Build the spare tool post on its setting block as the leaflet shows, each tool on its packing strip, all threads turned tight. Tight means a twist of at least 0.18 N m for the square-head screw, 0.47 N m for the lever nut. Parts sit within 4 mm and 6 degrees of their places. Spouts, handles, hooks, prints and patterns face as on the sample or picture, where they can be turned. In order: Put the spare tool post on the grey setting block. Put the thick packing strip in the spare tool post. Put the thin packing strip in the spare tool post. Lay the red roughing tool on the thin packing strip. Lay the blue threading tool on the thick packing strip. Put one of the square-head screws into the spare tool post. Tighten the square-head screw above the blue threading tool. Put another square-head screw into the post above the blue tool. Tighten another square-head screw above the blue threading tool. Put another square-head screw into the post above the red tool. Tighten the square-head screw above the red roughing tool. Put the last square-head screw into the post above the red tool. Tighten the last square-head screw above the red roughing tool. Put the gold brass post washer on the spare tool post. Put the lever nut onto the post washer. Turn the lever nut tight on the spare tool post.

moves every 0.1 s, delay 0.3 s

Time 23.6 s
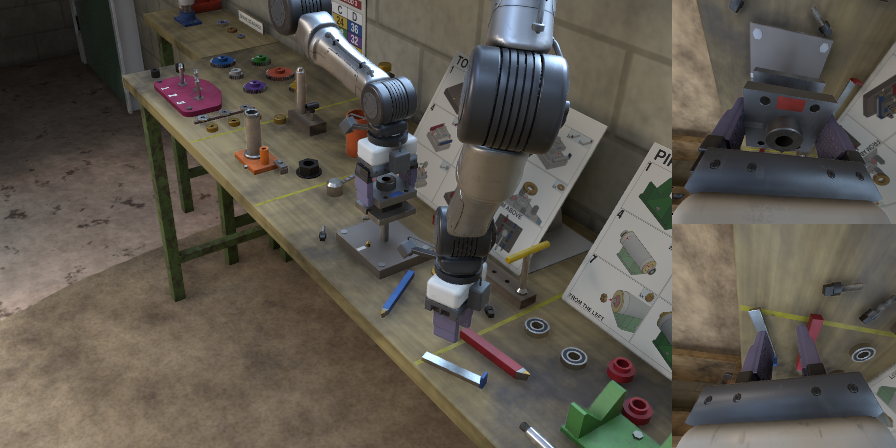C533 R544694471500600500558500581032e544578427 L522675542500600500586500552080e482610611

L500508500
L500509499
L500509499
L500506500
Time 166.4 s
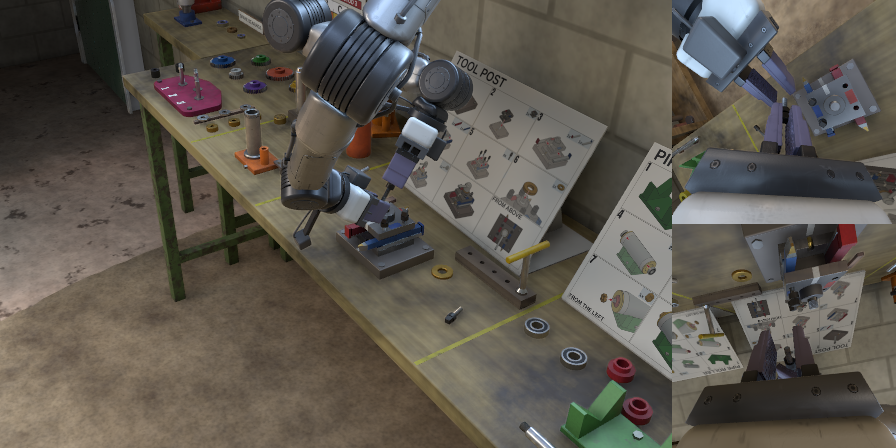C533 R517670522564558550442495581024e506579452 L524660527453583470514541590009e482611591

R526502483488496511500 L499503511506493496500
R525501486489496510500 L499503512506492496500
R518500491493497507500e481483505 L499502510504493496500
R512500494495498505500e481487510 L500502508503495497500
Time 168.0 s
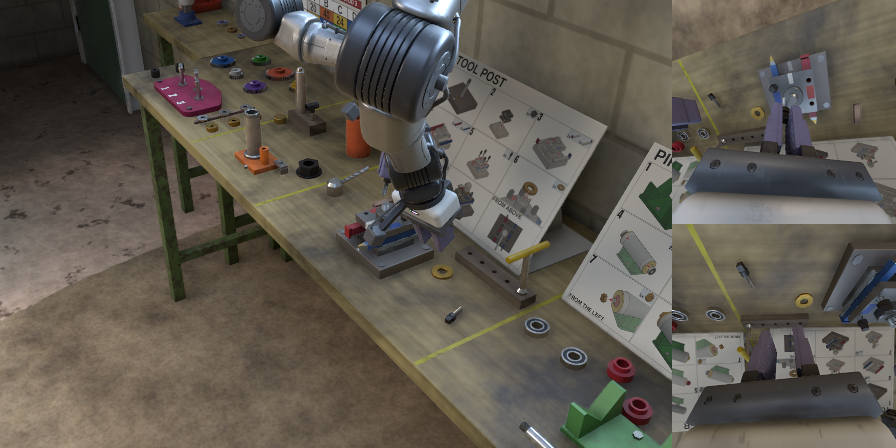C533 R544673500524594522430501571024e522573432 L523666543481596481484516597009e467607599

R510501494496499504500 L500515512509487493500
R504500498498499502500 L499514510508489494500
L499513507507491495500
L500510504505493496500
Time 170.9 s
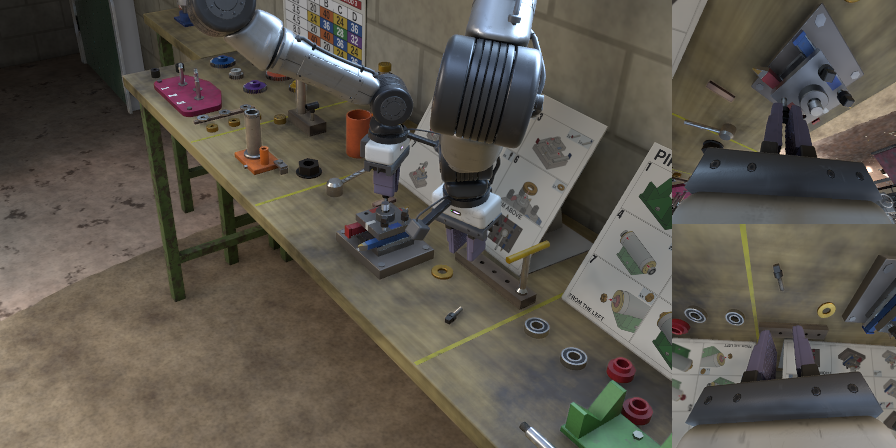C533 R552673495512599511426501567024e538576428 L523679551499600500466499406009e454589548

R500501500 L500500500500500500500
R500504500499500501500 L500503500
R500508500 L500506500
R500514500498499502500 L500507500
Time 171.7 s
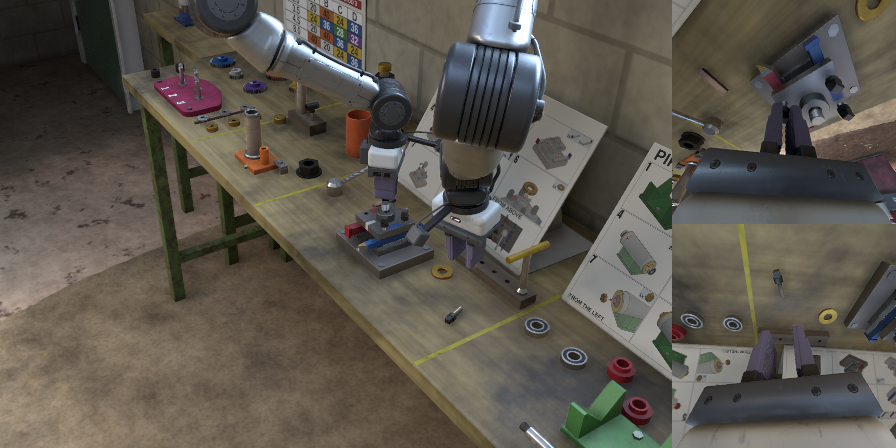C533 R552678495510599509426501567024e538578429 L523681551500600500475500403009e455590549

R499523500496498504500 L500501500500556500500
R500516499497499503500 L500501500500556500500e498519549
R499510499498500502500 L500501500500556500500
L500501500500556500500
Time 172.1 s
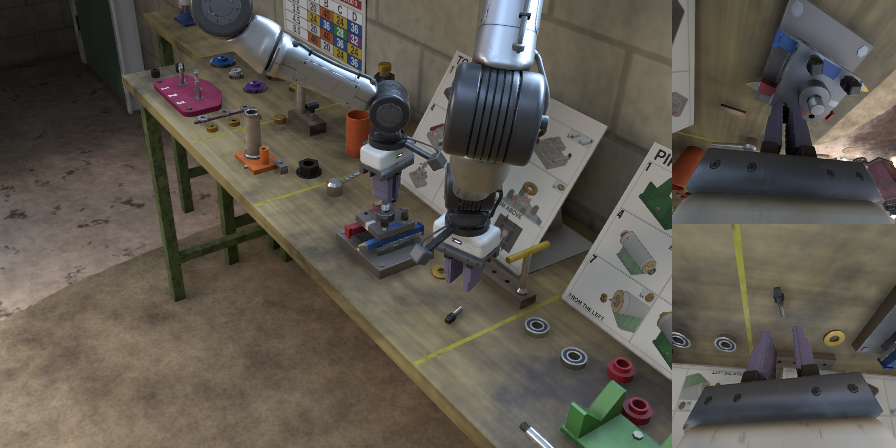C533 R552690495502600502424501565024e542586435 L523682551500600500423500436009e453594557

L500501500500556500500e511514545
L500501500500556500500
L500501500500556500500
L500501499500556500500e520510540
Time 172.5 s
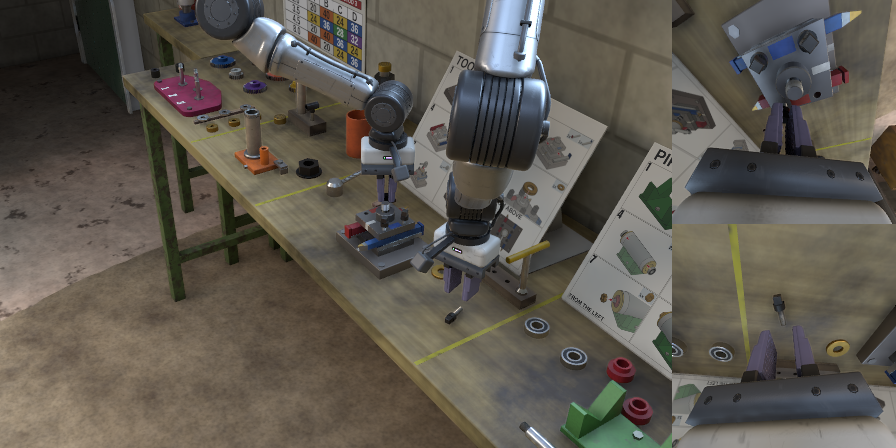C533 R551694495500600500424500565024e544589438 L523682551500600500401500513009e454601577

L500501499500556500500
L500501499500555500500
L500501499500555500500e526505533
L500501499500556500500
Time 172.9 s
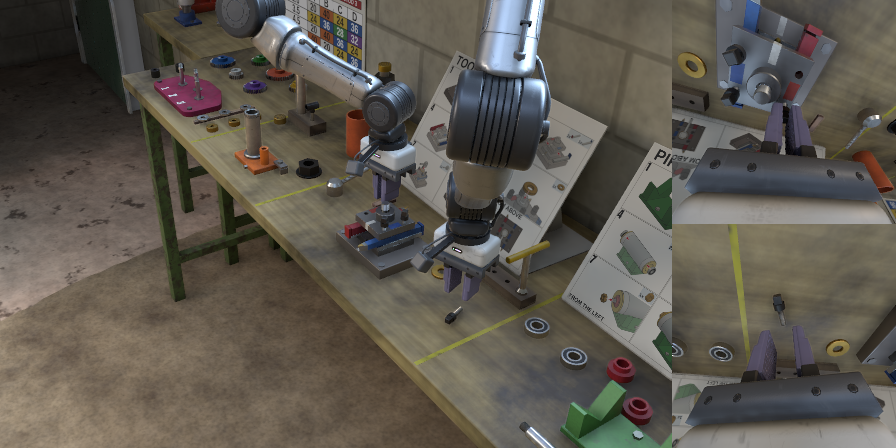C533 R551694495500600500424500565024e544589438 L523682551500600500442500582009e461606595

L500501499500556500500
L500501499500555500500
L500501499499555500500e534501525
L500501499499555500500
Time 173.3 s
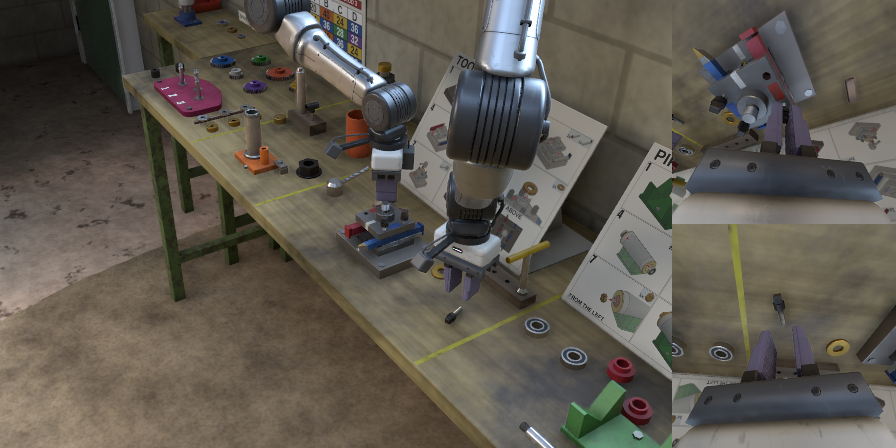C533 R551694495500600500424500565024e544589438 L523682551500600500530500595009e475608611

L500501499500556500500
L500501499500556499500
L500501499500556500500e540496515
L500501499500555500500
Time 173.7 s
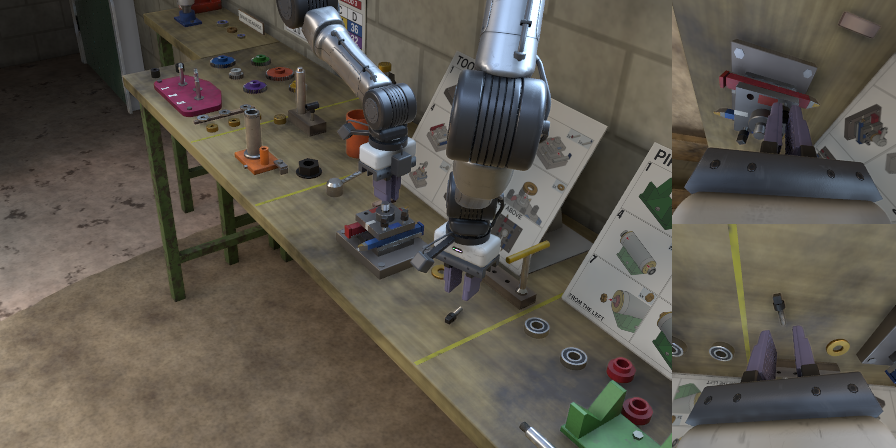C533 R552694495500600500424500565024e544589438 L523682551500600500585500552009e485609619

L500501499499555500500
L500501499500556500500
L500501500500556500500
L500501500499555500500e529493501
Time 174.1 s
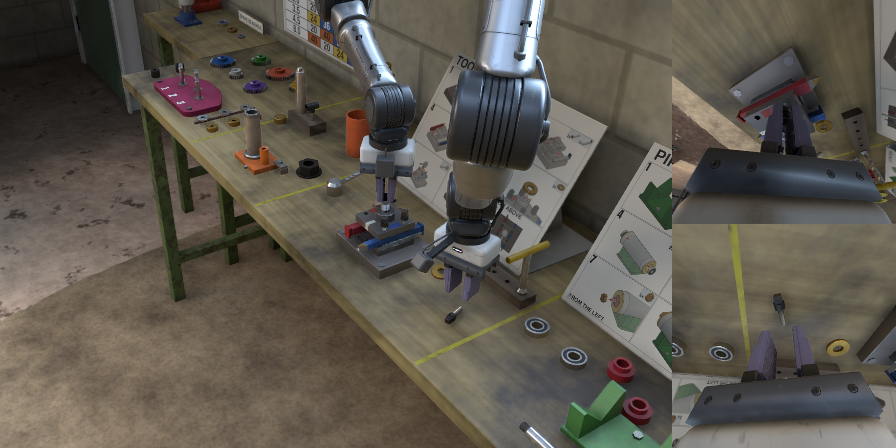C533 R552694495500600500424500565024e544589438 L523682551500600500596500473009e502607625

L500501500500552499500e515496500
L500501500500532499500
L500501500500512500500
hold
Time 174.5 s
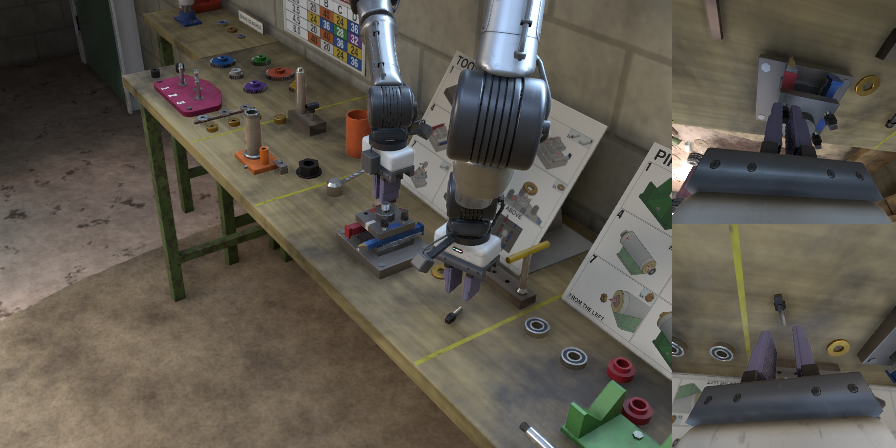C533 R552694495500600500424500565024e544589438 L523682551499600500546500411009e517604626

hold
L500501500500499500512
hold
hold
hold
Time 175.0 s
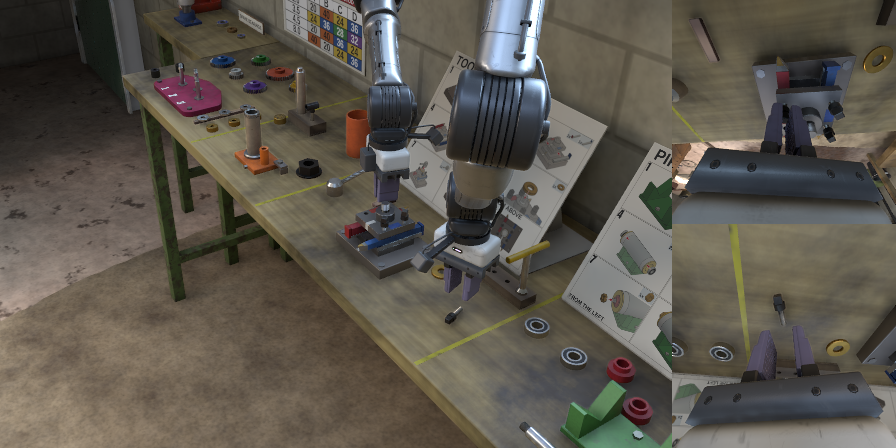C533 R551694495500600500424500565024e544589438 L523682551500600500527500404009e520603626

L500500499499496500500
L500500499500477500500
R500501500 L500500499500456500500
L499500499500446500500
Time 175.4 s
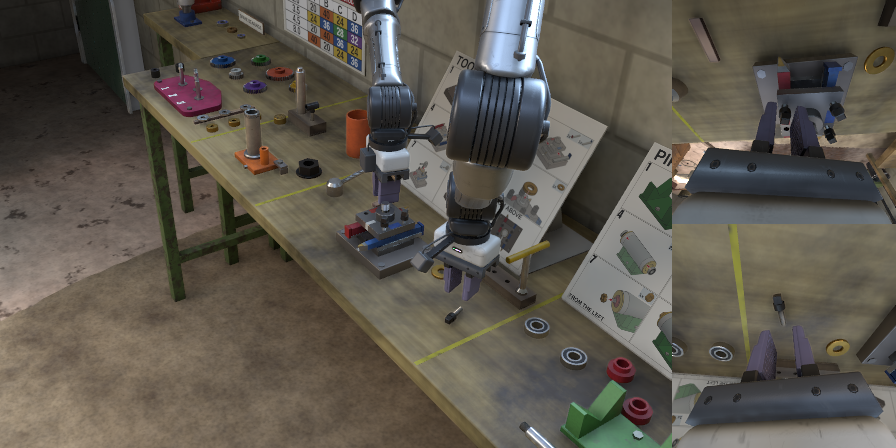C533 R551694495500600500424500565024e544589438 L523682552500600500528500404021e519603626

L500500500500444500500
L501500501500444500500
L500500500500444500500
L500500500500444500500
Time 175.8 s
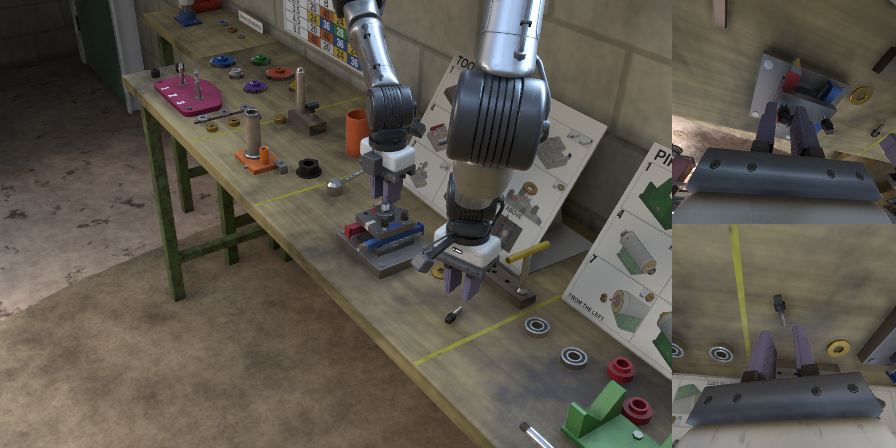C533 R551694495500600500424500565024e544589438 L523682551499600500573500432021e507606625

L500500500501445500500
L500500500501445500500e467501481
L500500500500444499500
L500500500500444499500
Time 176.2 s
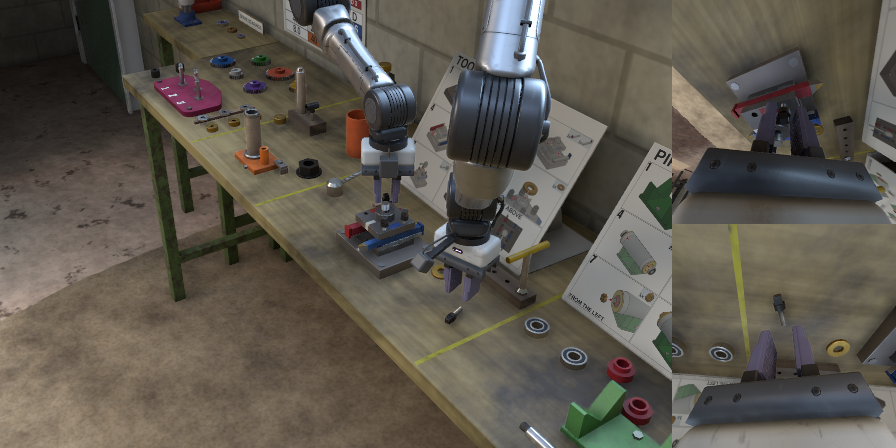C533 R552694495500600500424500565024e544589438 L523682551499600499600501509021e489608620

L500500500500444500500
L500500500500444500500e473497472
L500499500501444500500
L500499500501444500500
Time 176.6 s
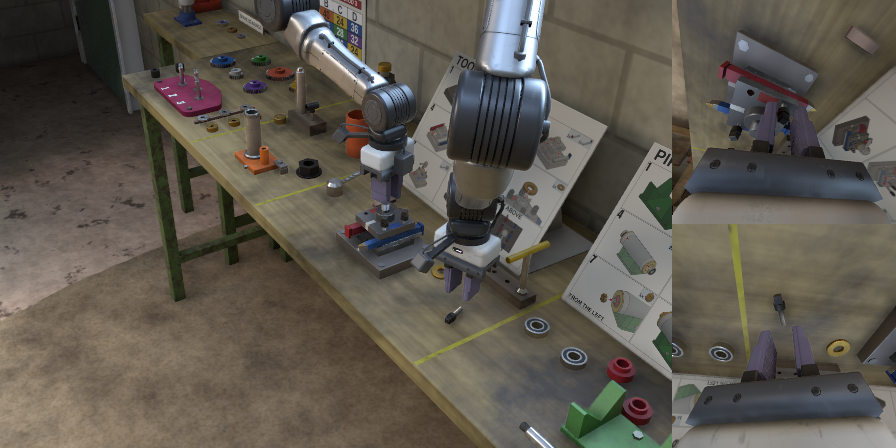C533 R552694495500600500424500565024e544589438 L523682551500600499561500579021e474608611

L500500499500445500500
L501500500500445499500e481492465
L501500500500444500500
L500500500500444500500
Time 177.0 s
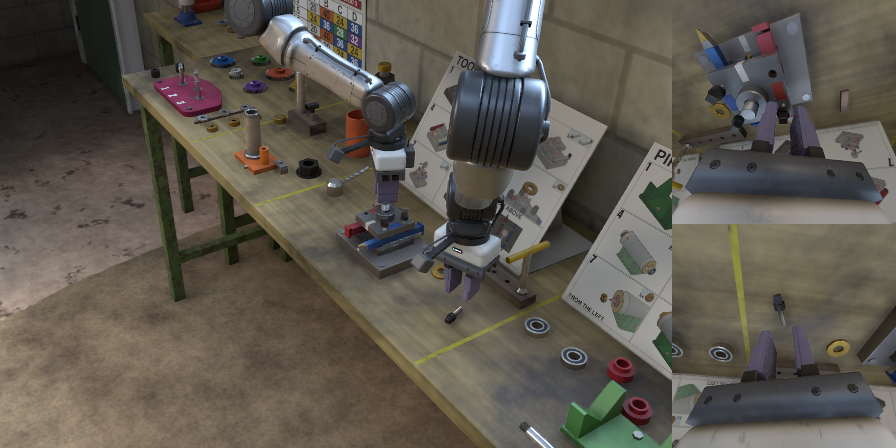C533 R552694495500600500424500565024e544589438 L523682551500600500482500598021e462606598

L500500499500445500500e489487457
L500499500501445500500
L500499500501448500500e496486459
L499500499500467500500
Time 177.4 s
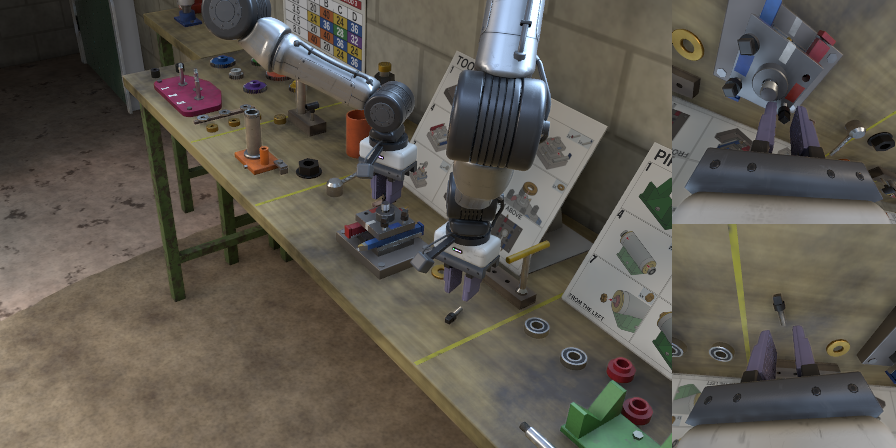C533 R552694495500600500424500565024e544589438 L523682551500600500415500553021e455602581

L500500500500488500500
hold
L500500500500500500487
hold
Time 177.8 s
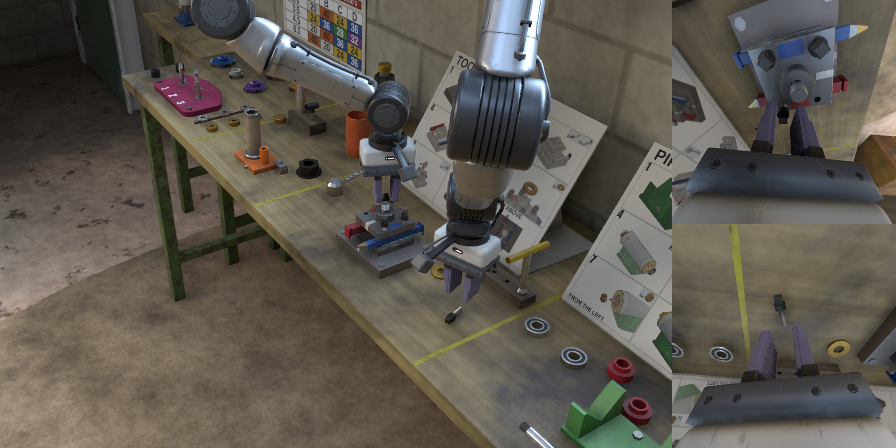C533 R552694495500600500424500565024e544589438 L523682551500600500401500486021e452597565

L500500500
hold
hold
hold
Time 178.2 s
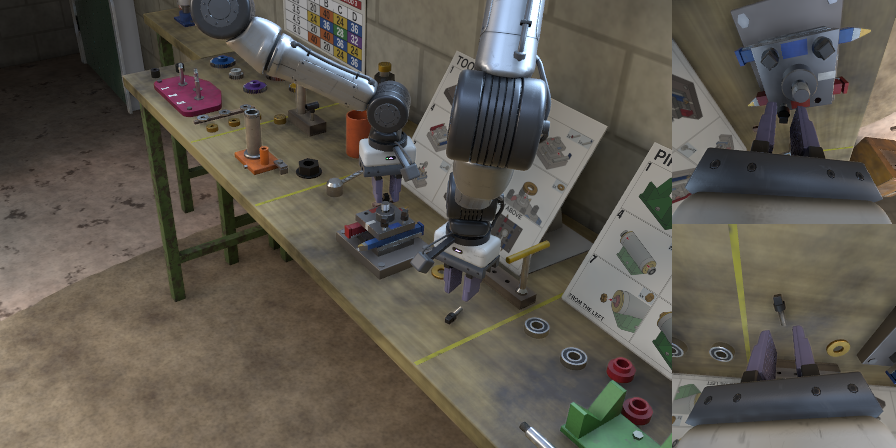C533 R552694495500600500424500565024e544589438 L523682551500600500401500484021e452597565

L500500500500504500500
L500500500500524500497
L501500500500544499500
L501500500500554499500e506515545
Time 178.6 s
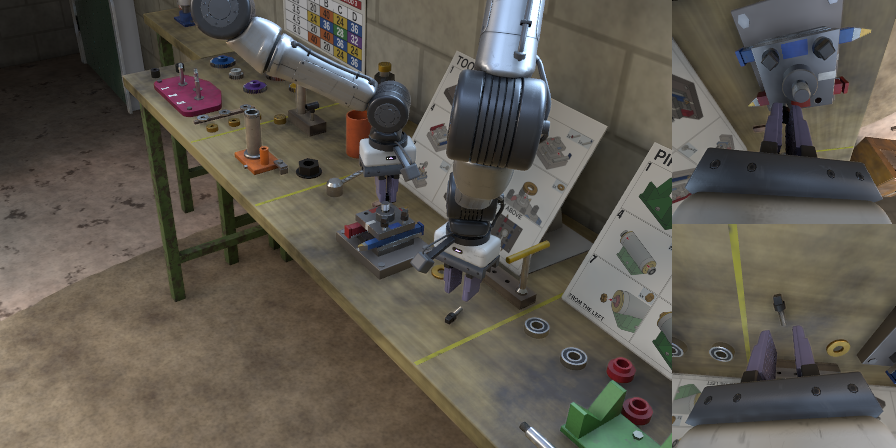C533 R552694495500600500424500565024e544589438 L523682551500600500401500485009e452597565

L501500500500556500500
L500500500500556500500
L500500500500556500500e517510542
L500500500500556500500
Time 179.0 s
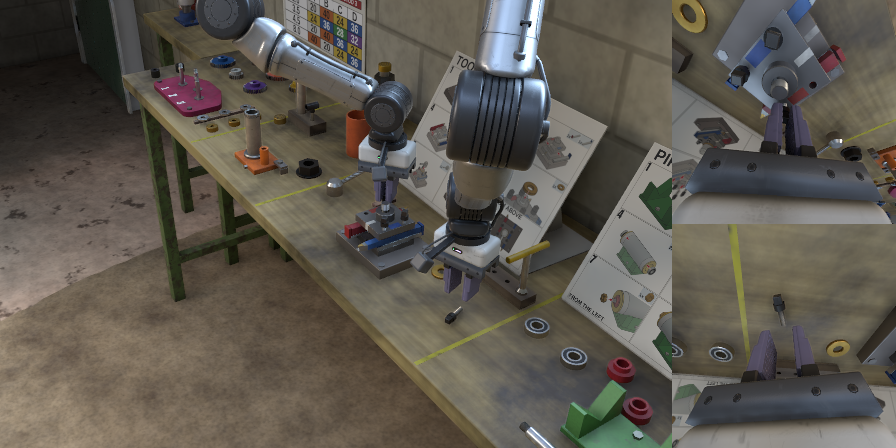C533 R551694495500600500424500565024e544589438 L523682551500600500412500547009e454601578

L500500500500556499500
L500500500500556499500e524507535
L500500500500556500500
L500500500500556500500
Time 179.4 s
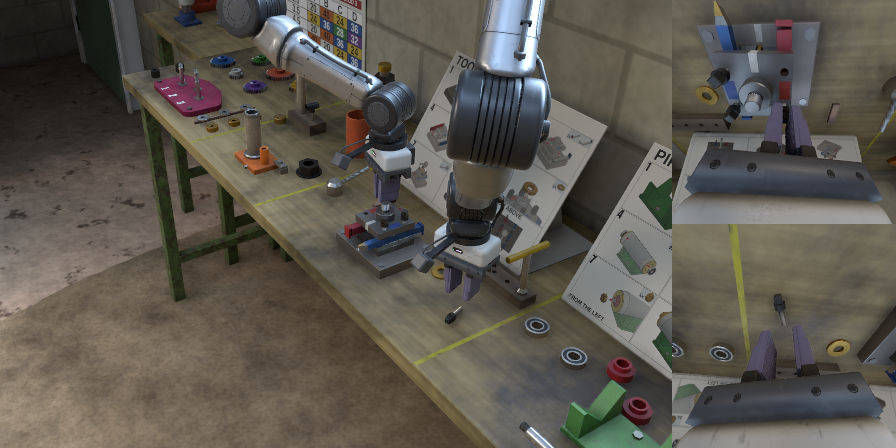C533 R552694495500600500424500565024e544589438 L523682551500600500476500597009e461606595

L500500500500556499500
L500500500500556499500e533502526
L500500500500556500500
L500500500500556500500
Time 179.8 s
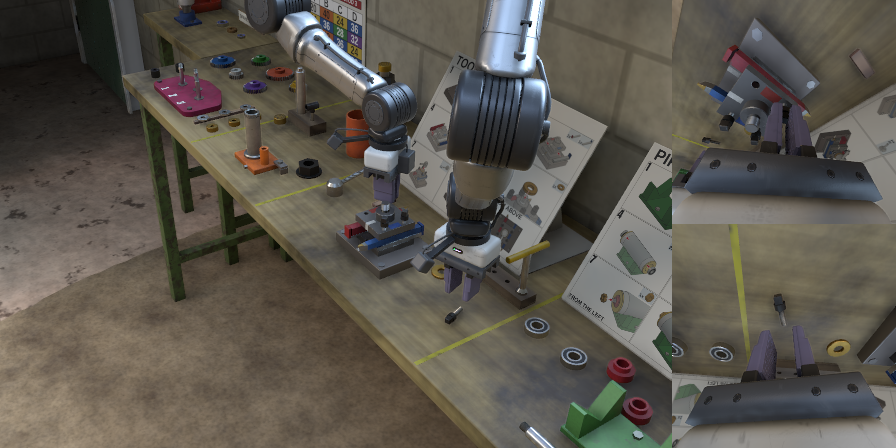C533 R552694495500600500424500565024e544589438 L523682551500600499556501583009e472608609

L500500500500555500500
L500500500500555499500e539497516
L500500500500556499500
L501500500500556500500
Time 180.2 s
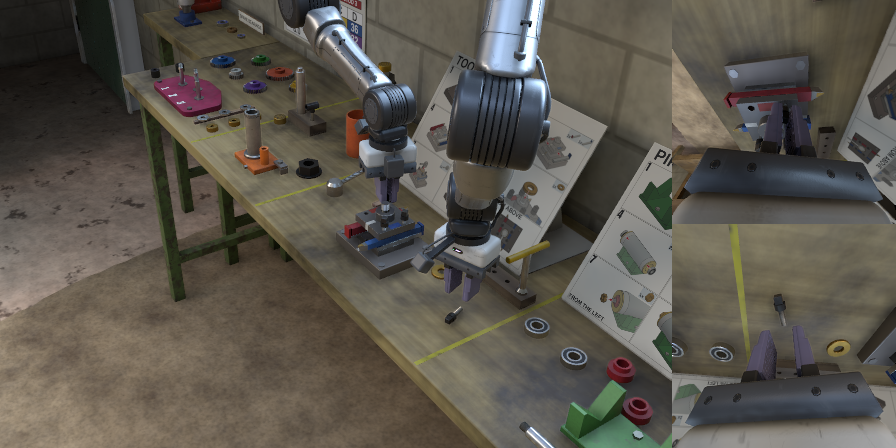C533 R552694495500600500424500565024e544589438 L523682551500600499599500514009e486608619

L501500500500556500500
L501500500500556499500
L501500500500552499500
L501500500500533500500
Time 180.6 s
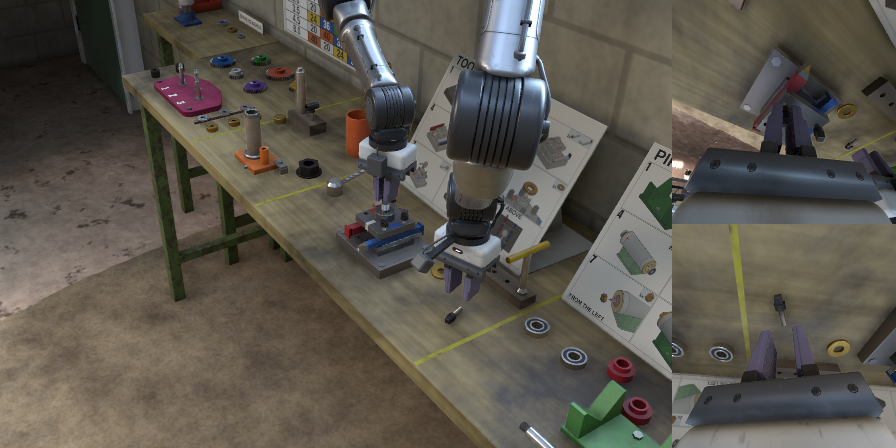C533 R552694495500600500424500565024e544589438 L523682551499600499577500437009e503607625

hold
hold
hold
L501500500500500499511
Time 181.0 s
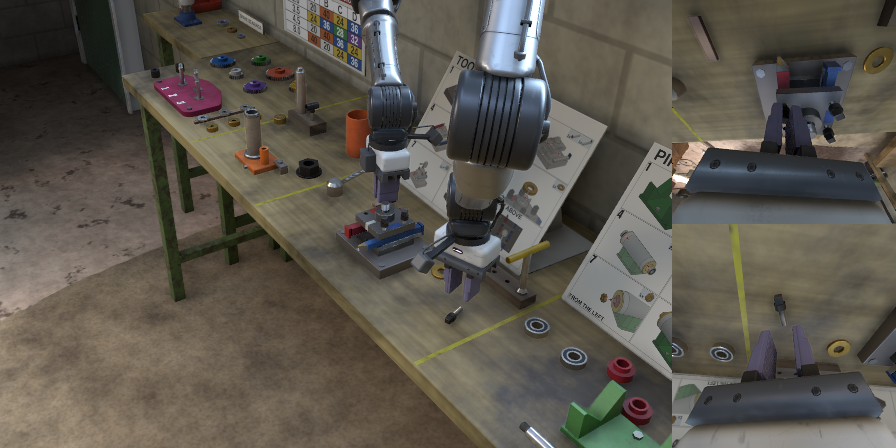C533 R552694495500600500424500565024e544589438 L523682551499600500527500404009e518603626

hold
hold
hold
hold
hold
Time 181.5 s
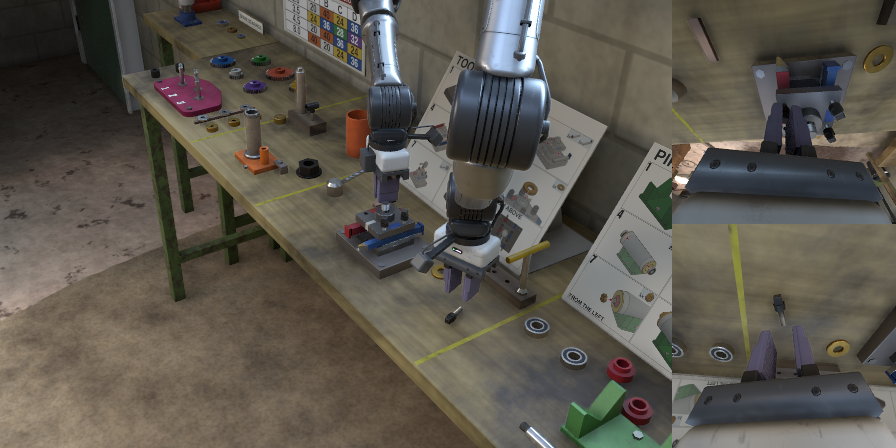C533 R551694495500600500424500565024e544589438 L523682551500600500527500404009e518603626

L500500499500496500500
L500500499500476500500
L499500500500456501500e468507499
L498500500500446501500
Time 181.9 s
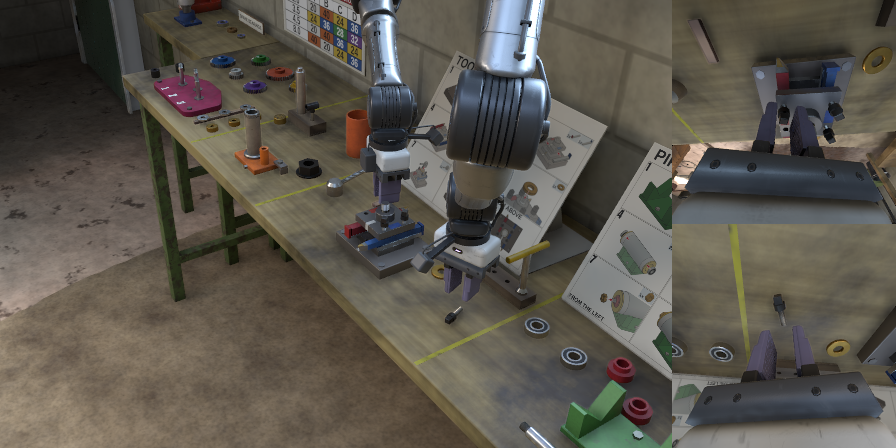C533 R552694495500600500424500565024e544589438 L523682551500600500527500404020e518603626

L500500500500444500500
L500500500500444499500
L500500500500444500500
L500500500500444500500
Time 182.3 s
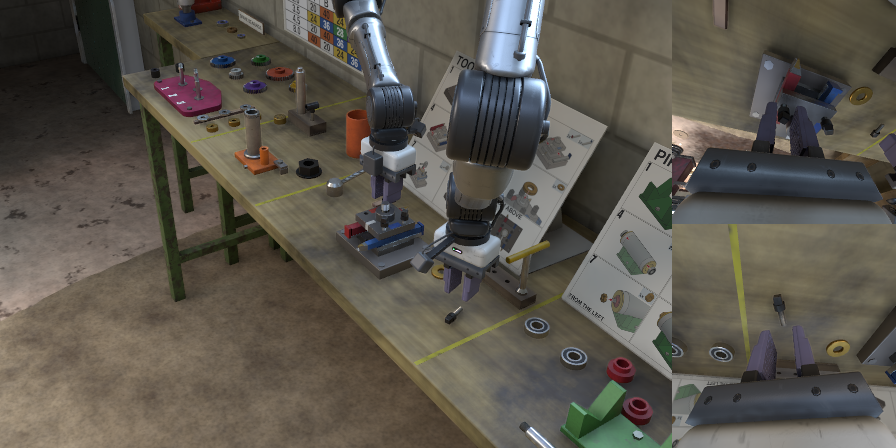C533 R551694495500600500424500565024e544589438 L523682551499600500573500432020e507606625

L500500500501445500500e466502483
L499500500501445500500
L500500500500444500500
L500500500500444500500
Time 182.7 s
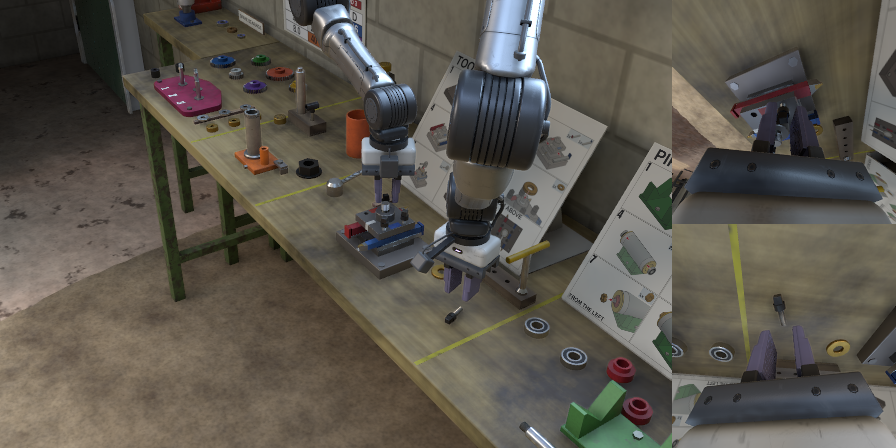C533 R552694495500600500424500565024e544589438 L523682551500600499598500519020e485608618

L500500500500445500500e471498475
L500500500501445499500
L500500500501444499500
L500500499500444500500e476494468
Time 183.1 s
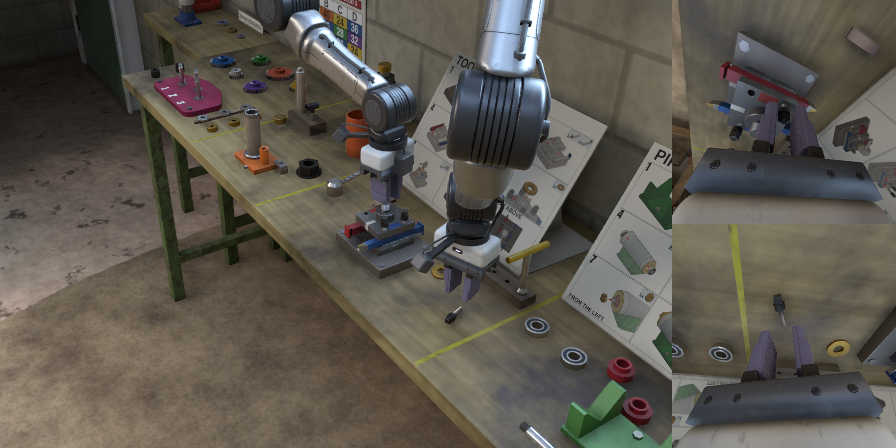C533 R551694495500600500424500565024e544589439 L523682551500600499561501580020e474608611

L500500500500444500500
L501499500500444500500
L499500499500444500500e482490461
L500500500501445500500
